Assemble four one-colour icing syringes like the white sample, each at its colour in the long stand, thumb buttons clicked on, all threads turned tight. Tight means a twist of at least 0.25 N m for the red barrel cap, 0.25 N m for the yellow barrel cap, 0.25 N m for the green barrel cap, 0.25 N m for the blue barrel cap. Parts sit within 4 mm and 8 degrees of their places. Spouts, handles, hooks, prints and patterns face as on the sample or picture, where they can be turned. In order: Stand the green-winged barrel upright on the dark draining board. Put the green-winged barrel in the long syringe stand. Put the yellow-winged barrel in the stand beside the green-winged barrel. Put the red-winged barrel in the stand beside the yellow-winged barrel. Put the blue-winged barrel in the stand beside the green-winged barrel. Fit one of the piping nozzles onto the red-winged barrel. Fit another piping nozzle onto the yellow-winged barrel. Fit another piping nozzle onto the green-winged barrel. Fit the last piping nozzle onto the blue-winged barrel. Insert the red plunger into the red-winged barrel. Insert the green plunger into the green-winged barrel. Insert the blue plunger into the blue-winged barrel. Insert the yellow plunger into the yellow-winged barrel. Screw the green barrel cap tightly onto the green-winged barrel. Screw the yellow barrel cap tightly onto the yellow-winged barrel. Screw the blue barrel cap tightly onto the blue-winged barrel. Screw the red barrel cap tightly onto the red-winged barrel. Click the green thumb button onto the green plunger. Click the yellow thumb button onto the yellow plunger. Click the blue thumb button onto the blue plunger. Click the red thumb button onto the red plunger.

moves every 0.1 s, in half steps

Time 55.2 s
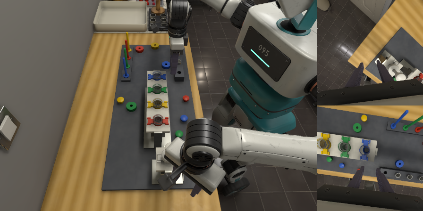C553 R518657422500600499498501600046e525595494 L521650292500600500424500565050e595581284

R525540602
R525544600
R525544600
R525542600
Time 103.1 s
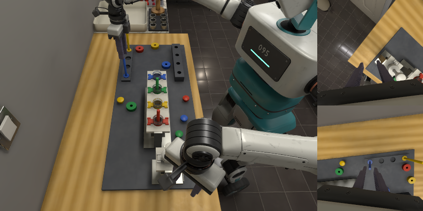C553 R460658443500600500523500597028e521595486 L521650292500600500424500565050e595581284

R500536500
R500542500
R500536500
R500522500
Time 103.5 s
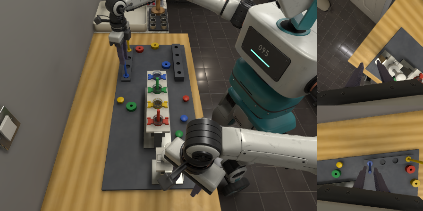C553 R460667443500600500523500597028e520598487 L521650292500600500424500565050e595581284

R500508500
hold
R500500500500500500472
hold
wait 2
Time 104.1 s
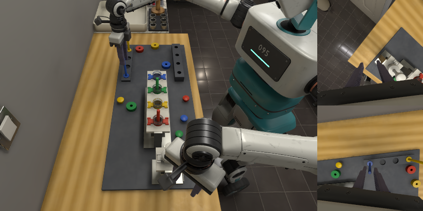C553 R460667443500600500524500597022e520599487 L521650292500600500424500565050e595581284

hold
hold
hold
hold
R502478498
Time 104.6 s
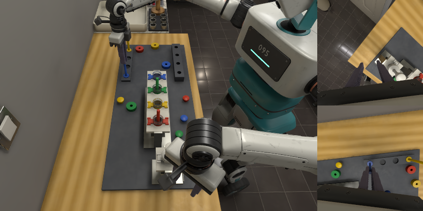C553 R460667443500600500523500597010e520599487 L521650292500600500424500565050e595581284

R505452493
R524430479
R545420465
R558416456
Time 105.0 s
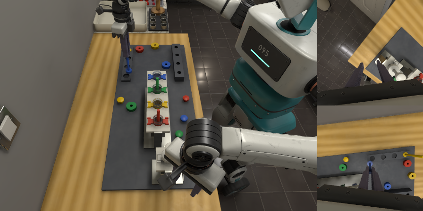C553 R467651437500600500524500597010e522593487 L521650292500600500424500565050e595581284

R563420453e512458497
R563422451
R563422451
R567428447
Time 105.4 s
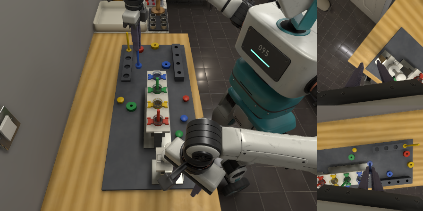C553 R481634426500600500524500597010e524585486 L521650292500600500424500565050e595581284

R570436444
R576454440
R576476440
R557502454e502486486
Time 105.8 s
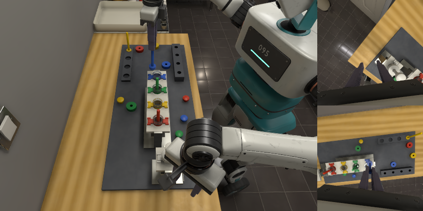C553 R497625414499600500523500597010e525579481 L521650292500600500424500565050e595581284

R535518472
R515516488
R504508498
R500502500
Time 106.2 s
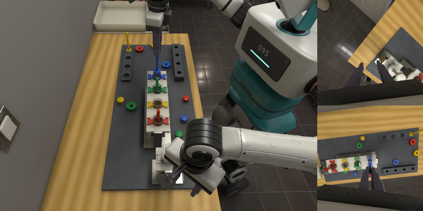C553 R500628411500600500524500597010e525578480 L521650292500600500424500565050e595581284

R500500500
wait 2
R500506500
R500514498
R500522498
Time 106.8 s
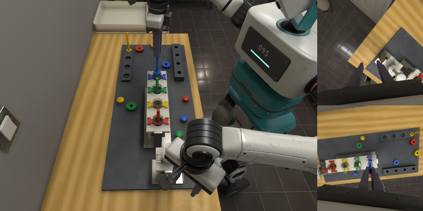C553 R500630411500600500523500597010e524579480 L521650292500600500424500565050e595581284

R500530500
R500542500
R500554500
R498562500
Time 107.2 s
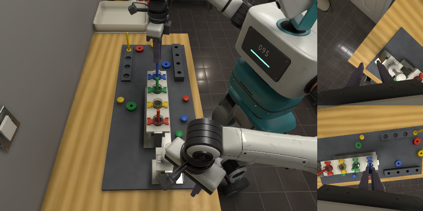C553 R500639411500600500524500597010e523582481 L521650292500600500424500565050e595581284

R498562500
R500554500e495518507
R500546500e496512504
R500538500e498508504
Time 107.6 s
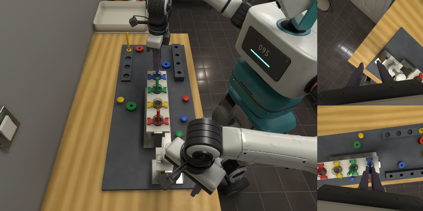C553 R500649411500600500524500597010e522586483 L521650292500600500424500565050e595581284

R500530500e498508502
R500524500e498508502
Re498510502
R498514502
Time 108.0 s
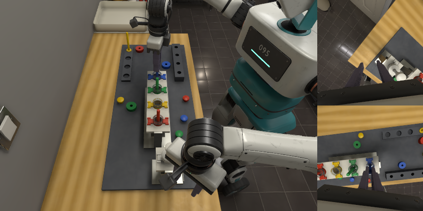C553 R500649411500600500524500597010e522586482 L521650292500600500424500565050e595581284

R500504502
R500500502
R500498500
hold
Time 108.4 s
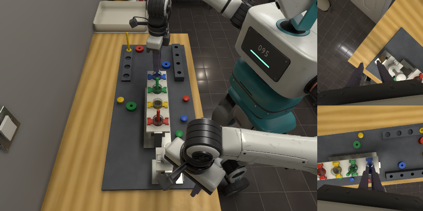C553 R500649411500600500524500597010e522586483 L521650292500600500424500565050e595581284

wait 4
R500498500
hold
hold
hold
R500498500500500500514
hold
hold
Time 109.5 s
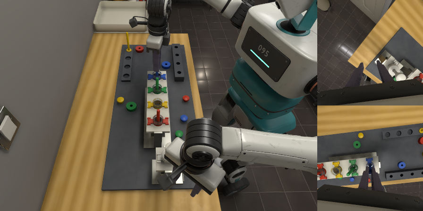C553 R500649411500600500523500597013e522586483 L521650292500600500424500565050e595581284

hold
hold
R500502500
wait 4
R500478500
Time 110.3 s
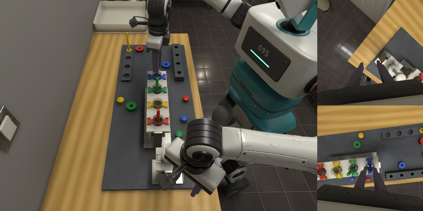C553 R500649411500600500523500597024e522586483 L521650292500600500424500565050e595581284

R499456506500500500504
R485452532500502500500
R469462564500506500500
R457484587500508500500
